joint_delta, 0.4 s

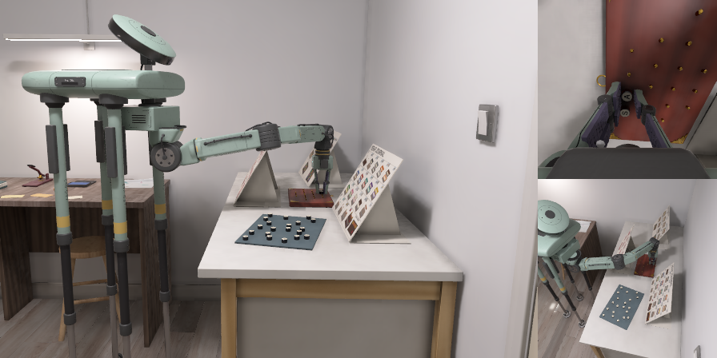R joints -14 102 -100 57 105 -88 139, 718 443 44, 0 0 -100, -94 -35 0, 21. Torso joints 609. Base. Camera 1022 -1515 462, -26 95 -19, 96 27 1

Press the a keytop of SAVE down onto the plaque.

R500504504498501495499511
